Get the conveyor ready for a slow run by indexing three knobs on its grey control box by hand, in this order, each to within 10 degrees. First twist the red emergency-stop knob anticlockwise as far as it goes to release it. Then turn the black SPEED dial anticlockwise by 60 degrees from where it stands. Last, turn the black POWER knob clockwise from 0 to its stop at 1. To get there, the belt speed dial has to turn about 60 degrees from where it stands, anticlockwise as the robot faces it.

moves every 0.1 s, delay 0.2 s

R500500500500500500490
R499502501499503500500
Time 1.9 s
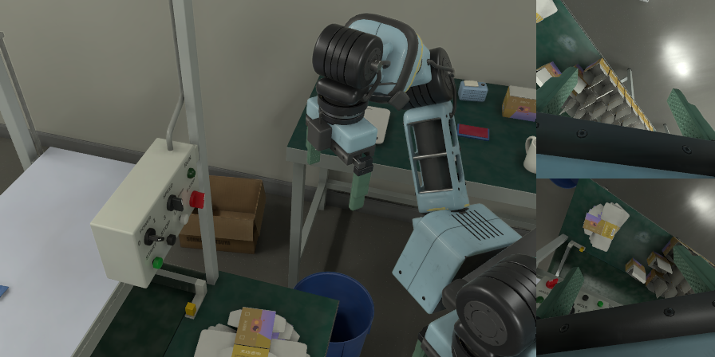C541 R524637402500600501547501412110e566621453 L552653319500600500546500411110e597621260

R496505503496508500488e493510510
R493508505493514500500e492515516
R489511507489520500490
R486514508486527500500
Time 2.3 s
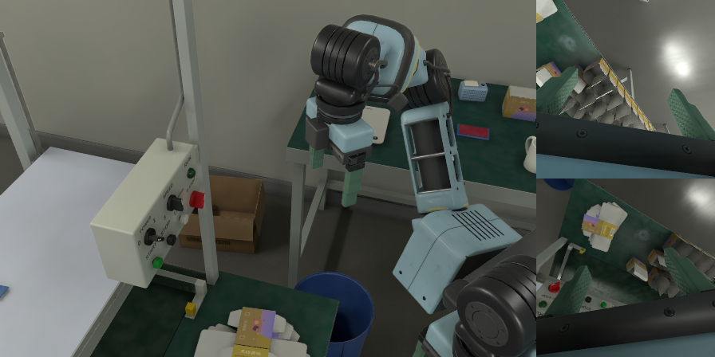C541 R523639402500600497540497409089e565623455 L552653318500600500546500411110e597621260

R484517508483532499489
R481519508480534498500e507529526
R479518508478534497490e508531525
R478517507478534496500e508532524
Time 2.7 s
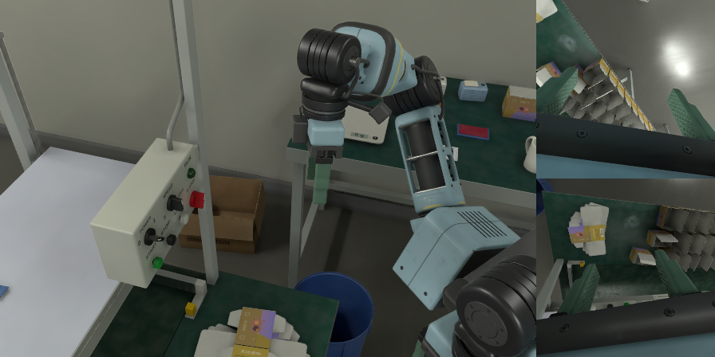C541 R517645406494597475500475403068e565631464 L552653319500600500546500411110e597621260

R477516507477534496490e510533522
R477515509477533496500e514533520
R476515511475532496489e520532518
R476515513474531496500e527528515
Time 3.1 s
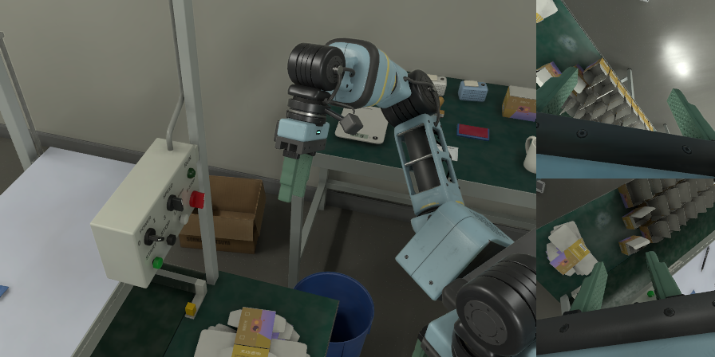C541 R507653409481584450454447429048e569645475 L552653319500600500546500411110e597620260

R477517516474530496490e533523511
R479518519474530496500
R480519521473528497500
R482520522472527498500
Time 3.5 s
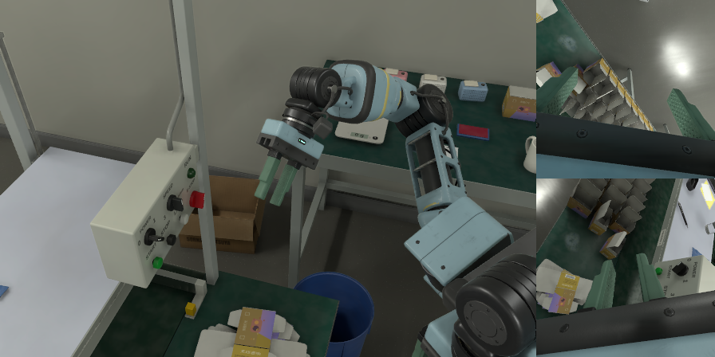C541 R497659415458563434428433482027e580658481 L552653319500600500546500411110e597620260

R483520523471527498500
R484519523471526499500
R484518523470526500500
R483516523470525500500
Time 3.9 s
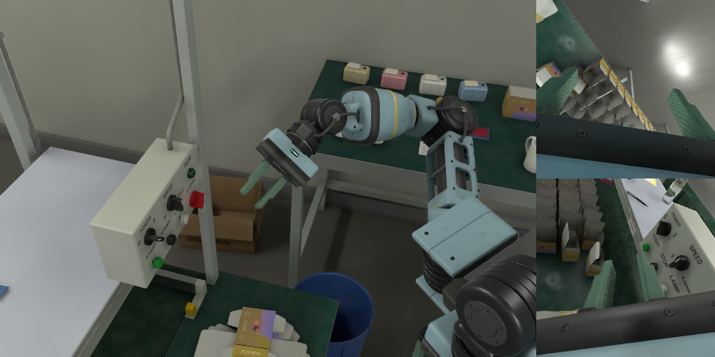C541 R489668424433536435430441540027e595666482 L552653319500600500546500411110e597620260

R483515524470525500500
R482515524470526501500
R482514523471526501500
R482514522471525501500
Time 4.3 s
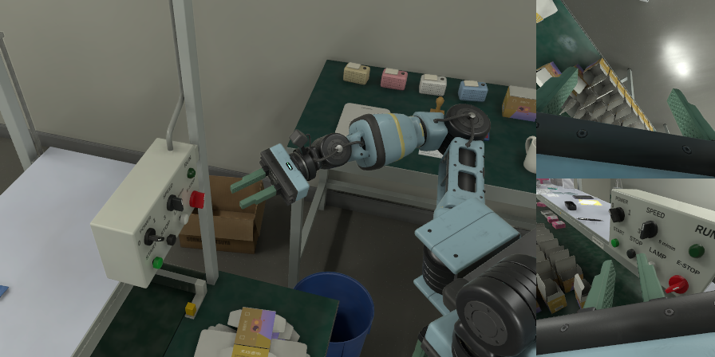C541 R482675434412510454453470583027e604670481 L552653319500600500546500411110e597620260

R482515521472525501500e477501505
R483517519472525501500e470506507
R485518517473525500500e463510508
R489518513476523500500e461512507
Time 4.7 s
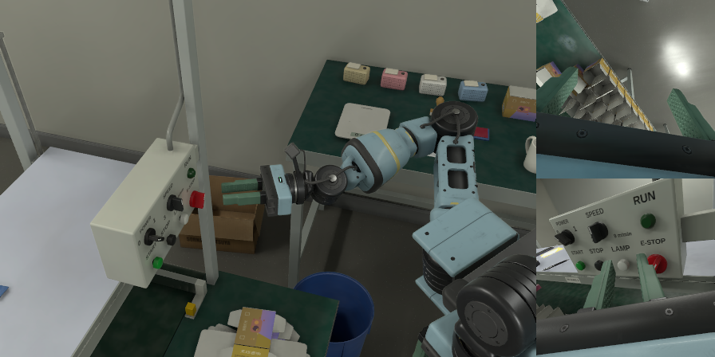C541 R474681443401496488488510599027e598669483 L552654319500600500546500411110e597621260

R494516508481520500500
R497513504485516500500
R499509503490512500500
R500505502494507500500
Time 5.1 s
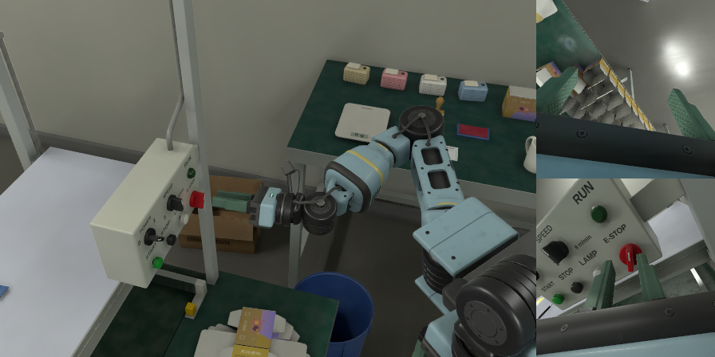C541 R470689447402498521518543589027e583674485 L552653319500600500546500411110e597621260

hold
R500500500
hold
hold
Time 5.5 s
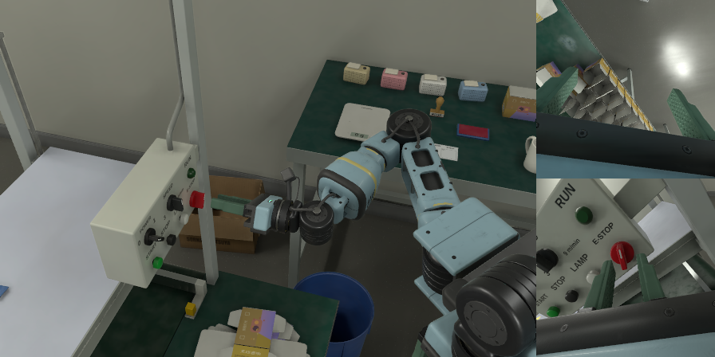C541 R470691448404500529525550583027e576676485 L552653319500600500546500411110e597621260

R495500500
R489501499
R484501499500499500500
R482501501500499501500
R484500503
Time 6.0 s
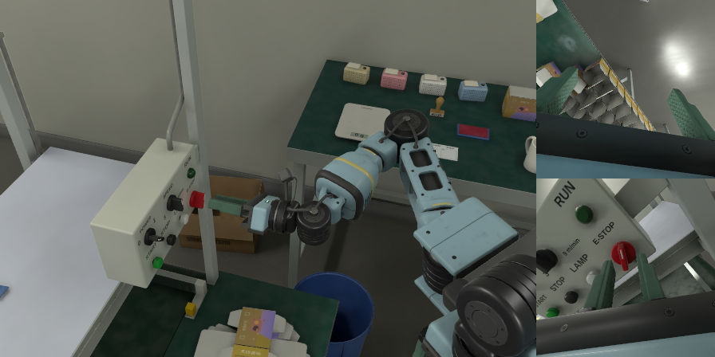C541 R468691448404500529525549583027e574676485 L552653319500600500546500411110e597621260

R487500503
R491499502
R496500501
hold
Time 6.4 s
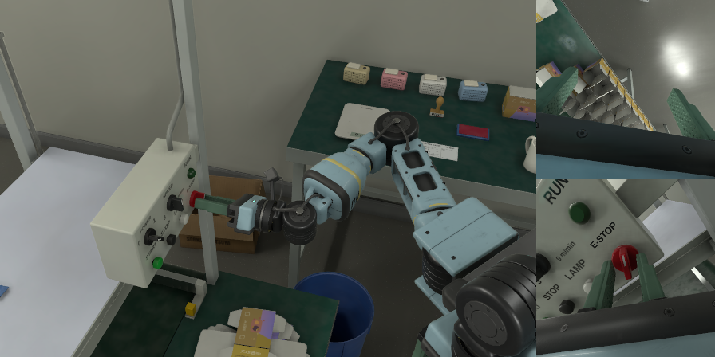C541 R461691449404499528524550583027e569677485 L552653319500600500546500411110e597621260

R500500500499500500472
hold
R500500500500500500500
hold
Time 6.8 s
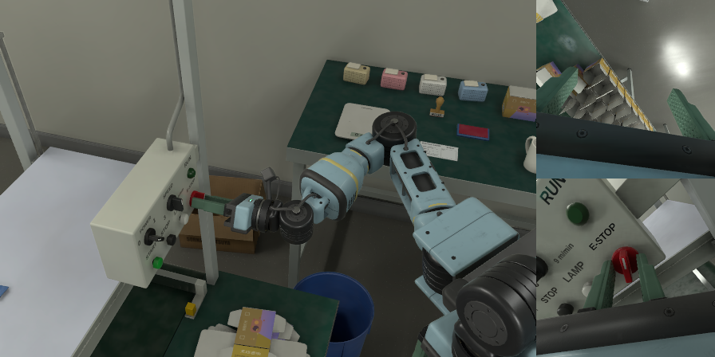C541 R460691449404499528524550583027e568677485 L552653319500600500546500411110e597621260

hold
R500500499508499498500
R500500499519500494500e500496500
R500500499531500491500
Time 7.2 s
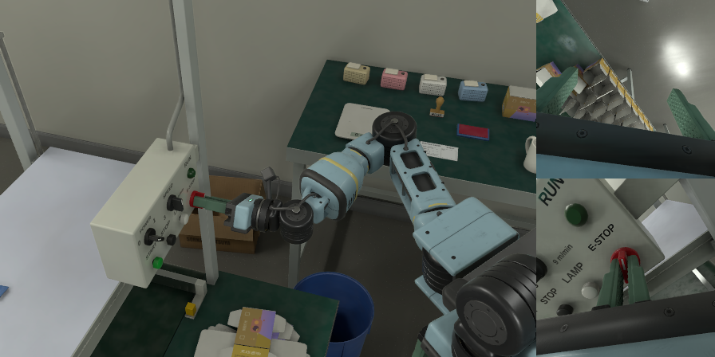C541 R460691449404499529524550583008e568677485 L552653319500600500546500411110e597621260

R500499499541500488500
R500499499545500486500
R500499499546500486500
R500499499539500488500e498487497
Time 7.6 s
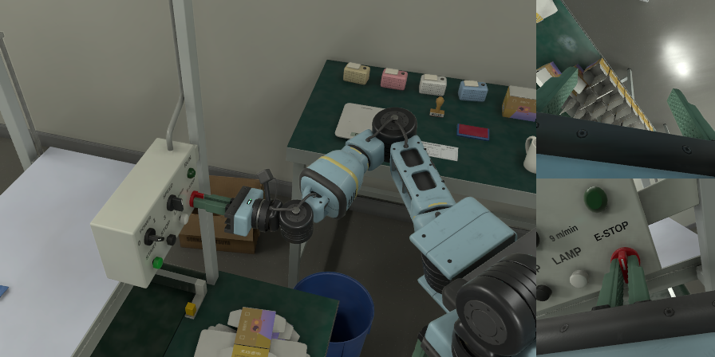C541 R460691449404499529528508596008e568674484 L552653319500600500546500411110e597621260

R500499499529500491500
R500499499518500495500
hold
hold
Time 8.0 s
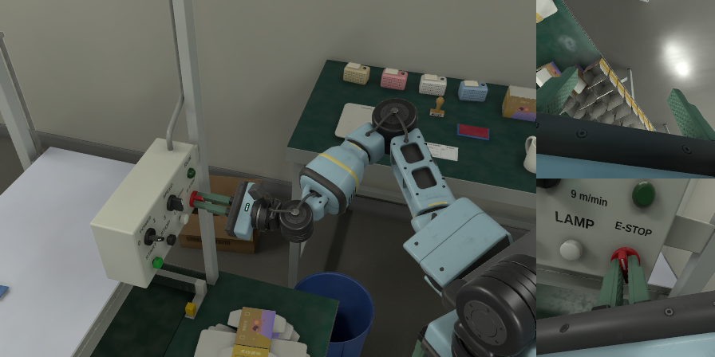C541 R460691449404500529525451584008e567667483 L552653319500600500546500411110e597621260

R500499499505500499520
hold
R500500499
hold
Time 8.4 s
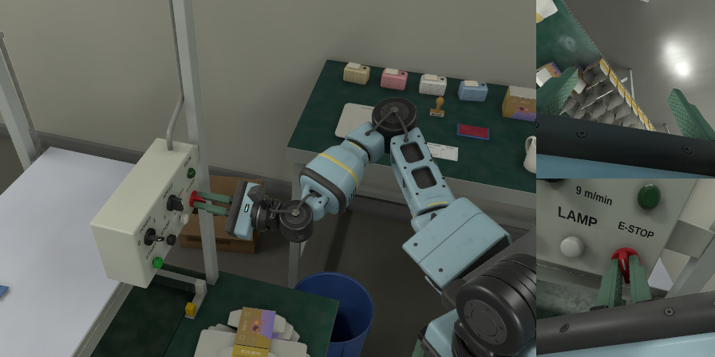C541 R460691449404499528525448582018e567667483 L552653319500600500546500411110e597621260

hold
R504500499
R510499497499500500500
R514498494496500501500
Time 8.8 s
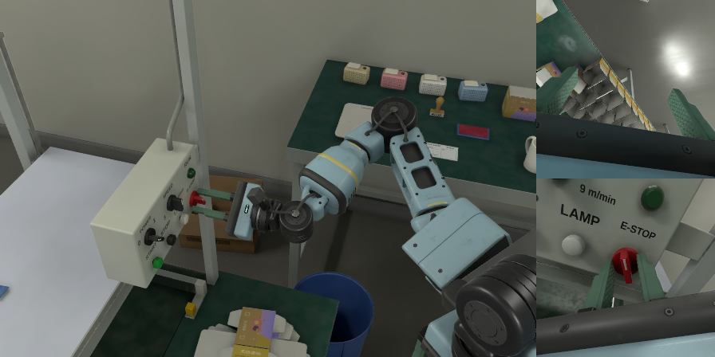C541 R460691449404499529524446580028e566667482 L552653319500600500546500411110e597621260

R514496492492500502500
R509491486489500503500
R501485478486500504500
R495480473485500505500
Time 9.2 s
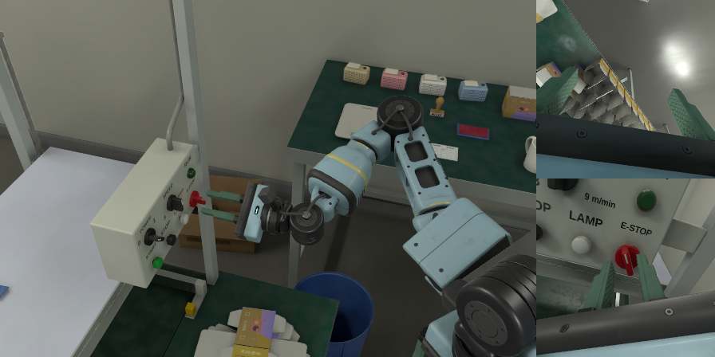C541 R465690446404500528525453585028e569666483 L552653319500600500546500411110e597621260

R492477470484500505500
R491476471484500505500
R491477473485500505500
R492481478486500504500
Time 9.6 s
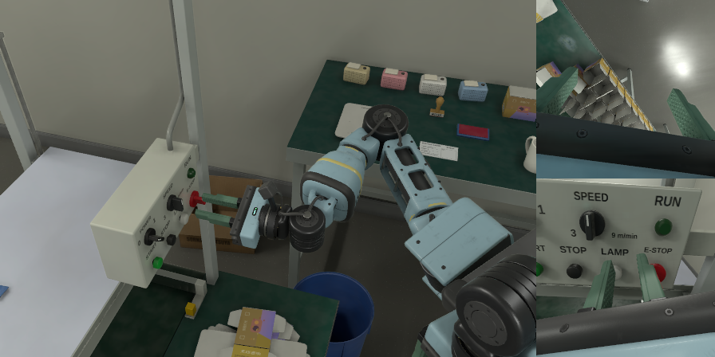C541 R463681434404500528528475593028e561671482 L552653319500600500546500411110e597621260

R494487483488500504500
R497491489492500503500
hold
hold
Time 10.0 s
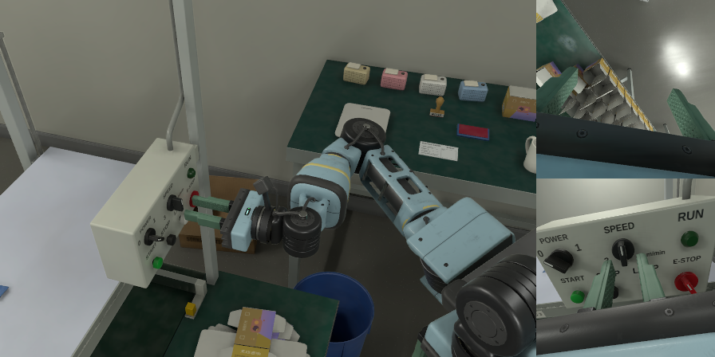C541 R460673425404499529529496596028e548678479 L552653319500600500546500411110e597621260

hold
hold
R491501503498499501500
R483501506496499501500
R482501507
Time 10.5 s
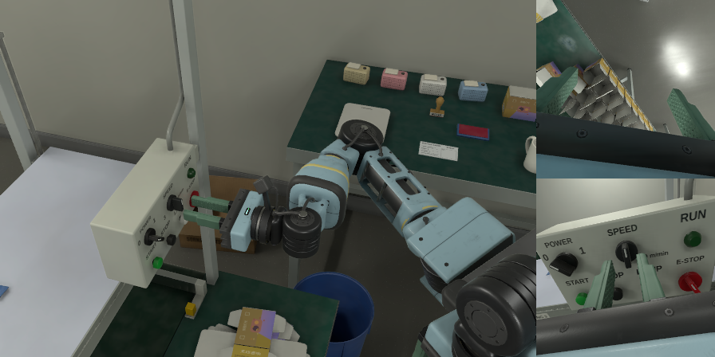C541 R460673425404499529529497596028e547679478 L552653319500600500546500411110e597621260

R486500504
R493500502
hold
hold
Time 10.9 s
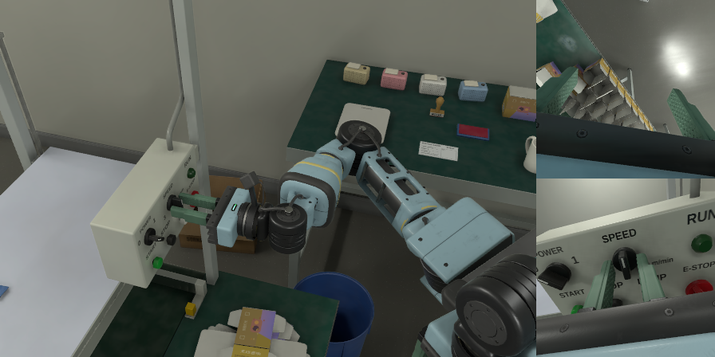C541 R454673427404500528528501596028e546679478 L552653319500600500546500411110e597621260

R500500500500500500472
hold
hold
hold
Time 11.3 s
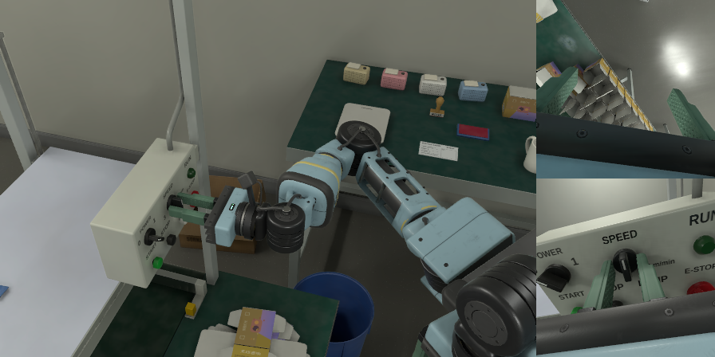C541 R453673428404500528528501596023e546679478 L552653319500600500546500411110e597621260

R500500500502500500500
R500500500511500497500
R500500500523500493500
R500500499534499490500
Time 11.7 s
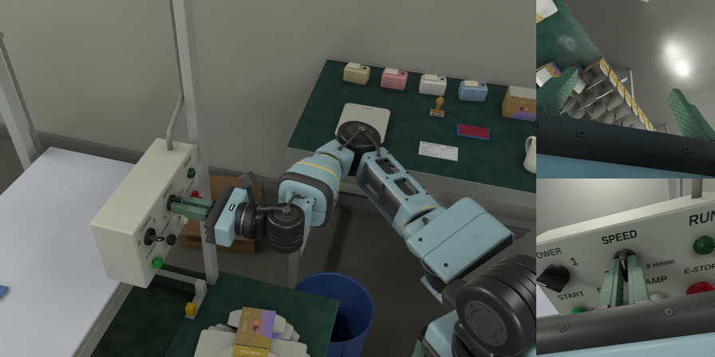C541 R453673428404500528528500596008e546679478 L552653319500600500546500411110e597621260

R500500499542499488500e501499500
R500500499543499487500
R500500499541499488500
R500500499534499490500
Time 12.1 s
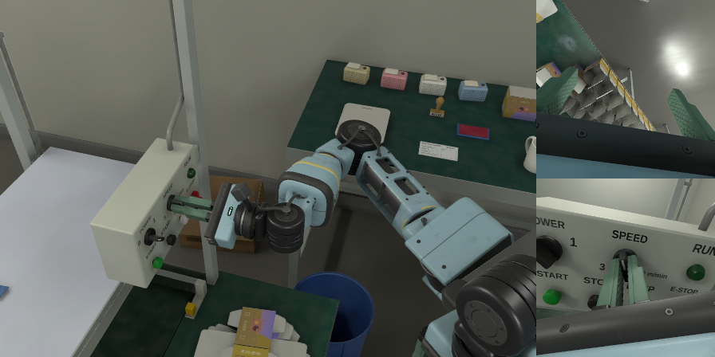C541 R453673428404500528525453585008e546678478 L552653319500600500546500411110e597621260

R500500499524499493500
R500500499513499496500
hold
hold
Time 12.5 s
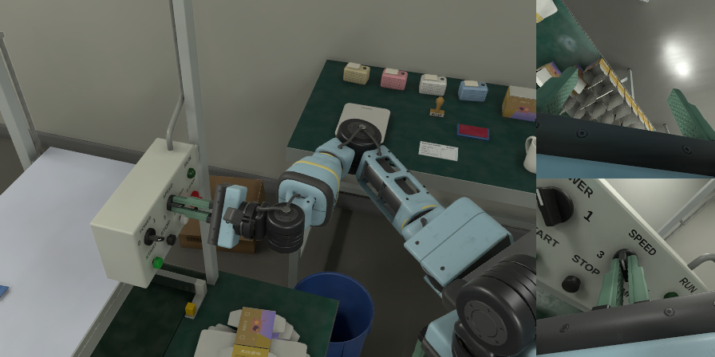C541 R453673428404500529516416552008e546678478 L552653319500600500546500411110e597621260

R500500499500499500520
hold
hold
hold
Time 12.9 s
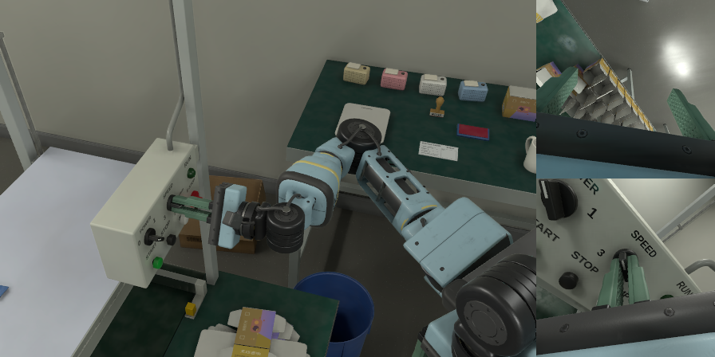C541 R453673428404500528514413548012e546677478 L552653319500600500546500411110e597621260

R501500500
R509500498499500500500
R516500494498500501500
R516500486495500502500
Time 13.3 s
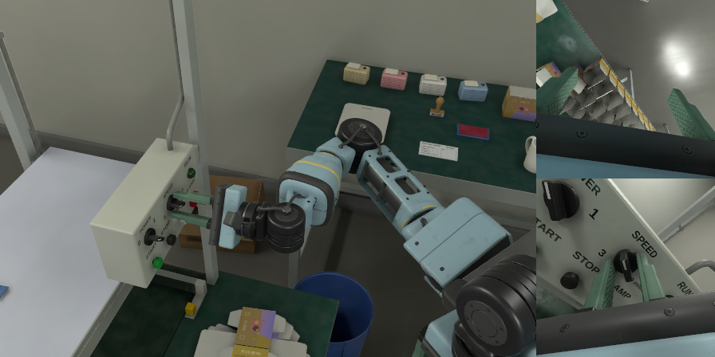C541 R454673427404500528514413548028e546677478 L552653319500600500546500411110e597621260

R511500477492500502500
R500500464490500503500
R491500454490500503500
R486501458490500503500e450530462
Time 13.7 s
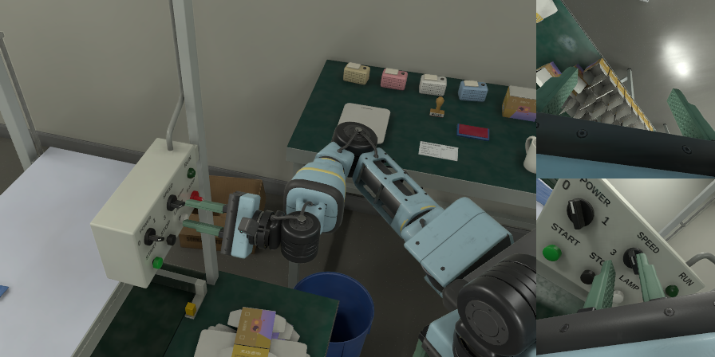C541 R460673420404500528516419556028e543679477 L552653319500600500546500411110e597621260

R486500468491500503500e465520470
R492499483
hold
hold
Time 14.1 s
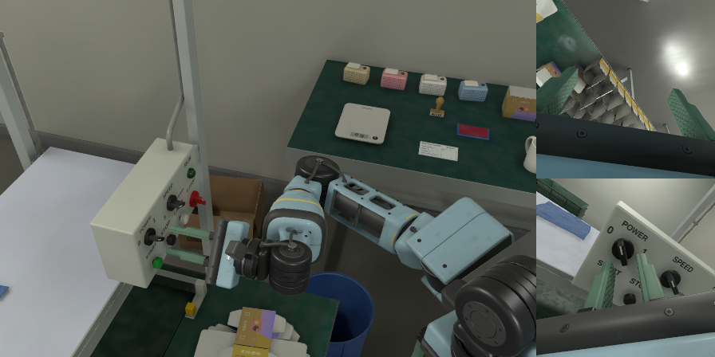C541 R454673404404500528519428566028e524691463 L552653319500600500546500411110e597621260

hold
R490500504498501500500
R481500507497502500500
R481501507
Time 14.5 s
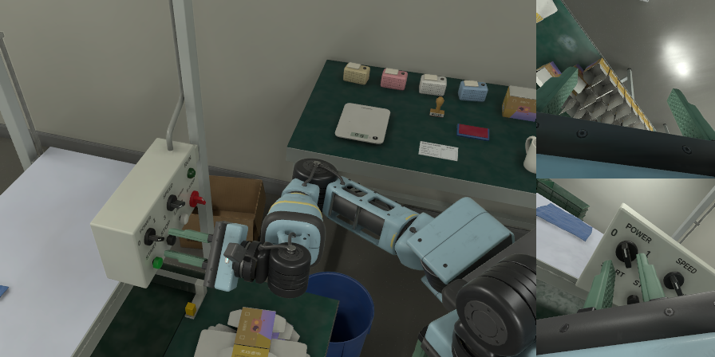C541 R454673404404499528520428567028e522692462 L552653319500600500546500411110e597621260

R486501505
R493500503
hold
hold
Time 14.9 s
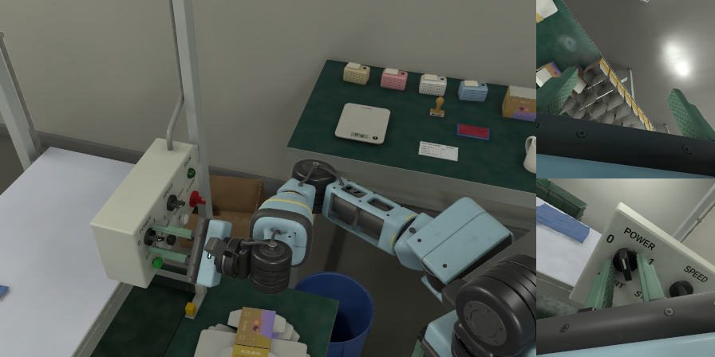C541 R447673406404500529521430568028e522692461 L552653319500600500546500411110e597621260

R499500500500500500472
hold
hold
hold
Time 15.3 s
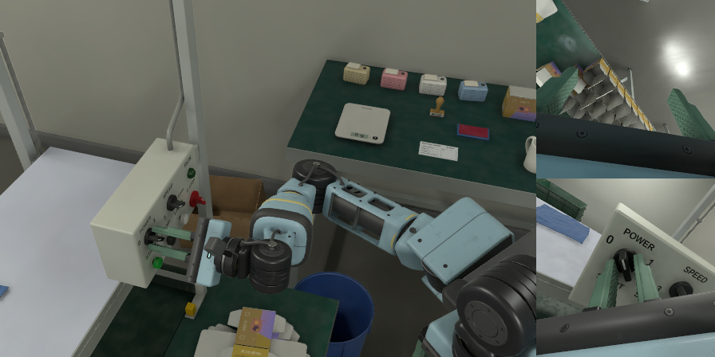C541 R447673406404500529521430568013e522692461 L552653319500600500546500411110e597621260

R499500500498500501500
R499500500487500504500
R499500500474500508500
R499500500461501512500
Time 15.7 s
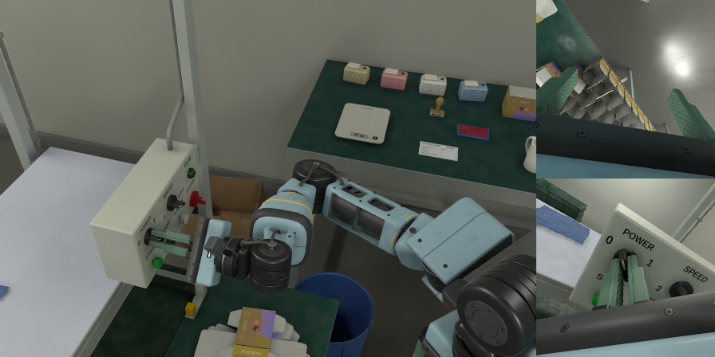C541 R447673406404500529522432570008e522692461 L552653319500600500546500411110e597621260

R499500500453501515500
R499500500450501516500
R499500501450501516500
R499500501450501516500
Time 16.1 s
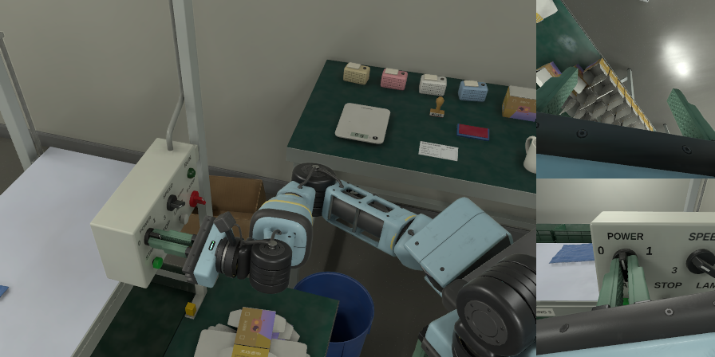C541 R447673406404500529529486595008e522694461 L552653319500600500546500411110e597621260

R499500501452501515500
R499500501459501513500e499506498
R499500501468502510500
R499501502481502506500
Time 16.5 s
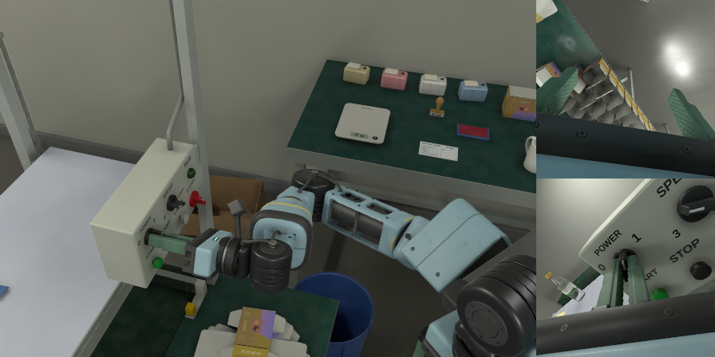C541 R447673406404500528523557579008e521698460 L552653319500600500546500411110e597621260

hold
hold
hold
R499501502495502502520
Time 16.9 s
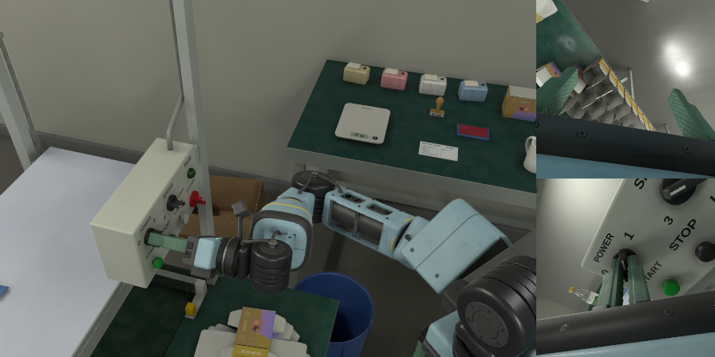C541 R447673406404500528520572567008e521698460 L552653318500600500546500411110e597621260

hold
hold
hold
R500499499499500501538
R508499497500497501500
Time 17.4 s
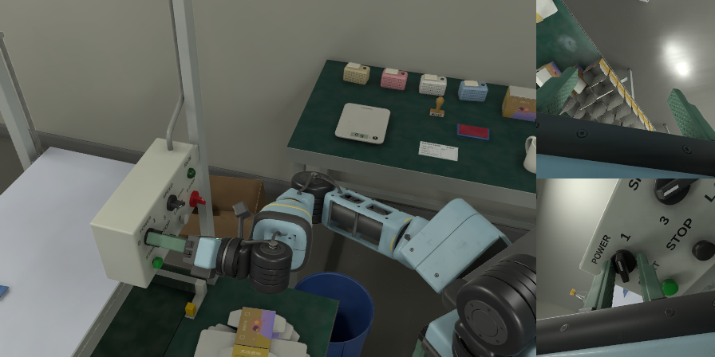C541 R447673407404500529520574564028e521699460 L552653319500600500546500411110e597621260

R520500494500493502540
R531499490500490503540
R537499488501490503539
R534500489500500500500
